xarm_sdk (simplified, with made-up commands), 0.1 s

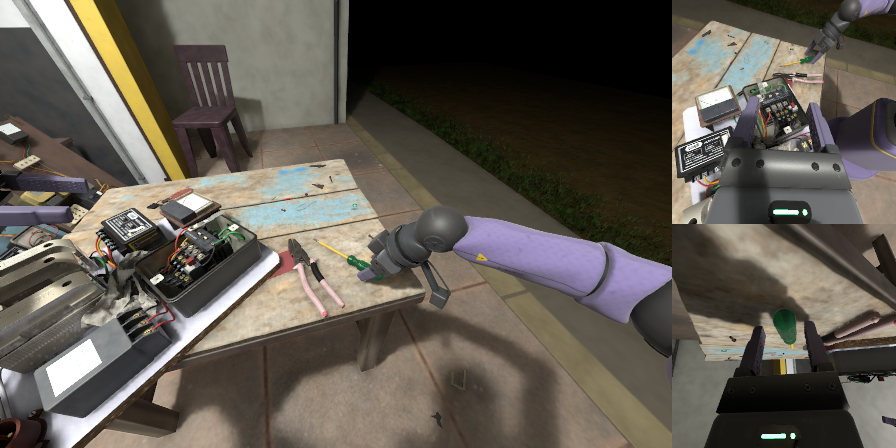R 491 -97 570, 33 38 -86, -75 66 0, 45. L 465 298 776, 35 -87 -34, -93 -37 0, 55. Camera 224 -6 935, 73 -6 -68, -8 -100 0
right.set_servo_cartesian([490.9, -97.2, 569.9, 179.8, 30.2, -131.1])
right.set_gripper_position(564)
left.set_servo_cartesian([465.1, 297.6, 776.2, 179.9, -69.9, -68.0])
left.set_gripper_position(688)

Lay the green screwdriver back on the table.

right.set_servo_cartesian([490.7, -97.1, 570.4, 179.8, 30.3, -131.1])
right.set_gripper_position(569)
left.set_servo_cartesian([464.6, 298.1, 776.7, 180.1, -69.9, -68.1])
